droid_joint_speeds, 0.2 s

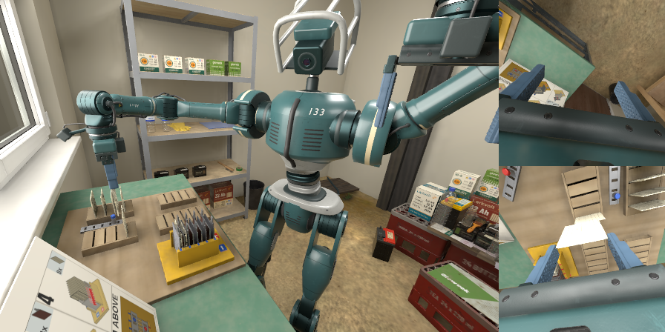R joints 93 55 -84 81 -89 99 49, 514 -359 1071, -2 1 -100, -39 -92 0, 77. L joints -12 134 37 96 136 -101 30, 372 309 1306, 0 0 -100, 0 100 0, 110. Torso joints 452. Base. Camera 755 288 1350, -76 -54 -36, -59 80 5

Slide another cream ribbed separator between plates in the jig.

[0.33, -0.10, -0.11, 0.67, 0.29, 0.11, 0.81, 0.39, 0.00, 0.02, 0.01, -0.04, 0.02, -0.03, -0.01, 0.00, -0.013, 0.000, 0.000, 0.00]
